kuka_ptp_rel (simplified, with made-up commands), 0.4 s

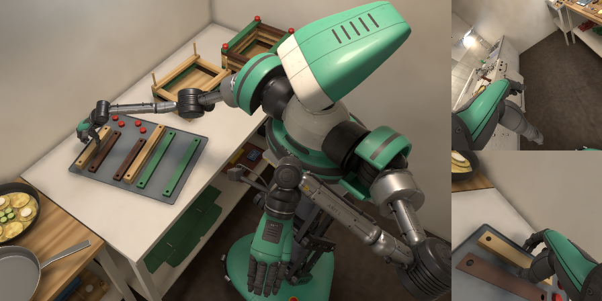R joints 28 46 15 43 14 -54 27, 435 -740 55, 0 0 -100, 48 -88 0, 40, tips 15 19 125, 24 74 126, 7 74 125, -10 40 66, -21 39 59. L joints 107 53 -71 121 75 -115 87, 408 198 451, 0 1 -100, -87 -50 0, 96, tips 15 12 123, 21 -106 124, 4 -106 125, -13 -107 122, -28 -104 102. Torso joints 388. Base. Camera 674 420 1244, -40 -49 -77, -76 65 -3

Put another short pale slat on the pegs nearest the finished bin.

R: PTP_REL {A1 0.59, A2 -0.53, A3 -0.32, A4 -2.88, A5 -0.26, A6 2.66, A7 -0.27}
R: GRIP(40.1)
L: PTP_REL {A1 0.08, A2 0.01, A3 0.08, A4 0.21, A5 0.13, A6 -0.14, A7 0.18}
